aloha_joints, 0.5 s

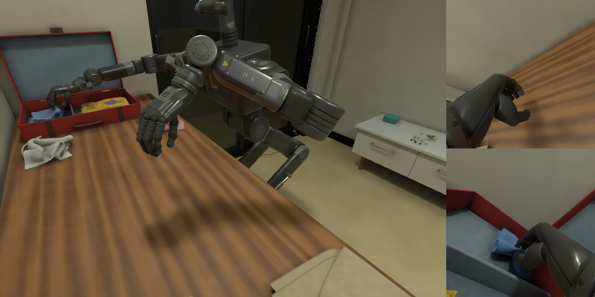R joints 82 60 -76 66 67 -17 17, 729 -476 57, 52 0 -85, 85 0 52, 6, tips 14 35 124, 21 55 126, 3 56 125, -13 49 122, -27 50 110. L joints 89 74 -52 115 66 -87 46, 511 374 193, 10 2 -99, -98 -19 -10, 36, tips 15 -21 124, 21 -72 125, 4 -72 125, -12 -73 122, -27 -75 109. Torso joints 167. Base. Camera 655 866 471, -47 -72 -51, -84 54 0
[1.545, 1.288, -0.902, 2.011, 1.145, -1.517, 0.812, 0.38, 0.015, -0.021, 0.124, 0.021, -0.072, 0.125, 0.004, -0.072, 0.125, -0.012, -0.073, 0.122, -0.027, -0.075, 0.109, 1.438, 1.051, -1.327, 1.151, 1.168, -0.291, 0.294, 0.06, 0.014, 0.035, 0.124, 0.021, 0.055, 0.126, 0.003, 0.056, 0.125, -0.013, 0.049, 0.122, -0.027, 0.050, 0.110, 0.167, 0.000, 0.000, 0.000]

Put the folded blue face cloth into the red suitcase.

[1.545, 1.288, -0.902, 2.011, 1.145, -1.517, 0.812, 0.38, 0.015, -0.021, 0.124, 0.021, -0.072, 0.125, 0.004, -0.072, 0.125, -0.012, -0.073, 0.122, -0.027, -0.075, 0.109, 1.499, 1.028, -1.351, 1.116, 1.307, -0.446, 0.172, 0.00, 0.017, 0.053, 0.118, 0.020, 0.043, 0.122, 0.004, 0.049, 0.123, -0.013, 0.048, 0.122, -0.027, 0.050, 0.110, 0.167, 0.000, 0.000, 0.000]
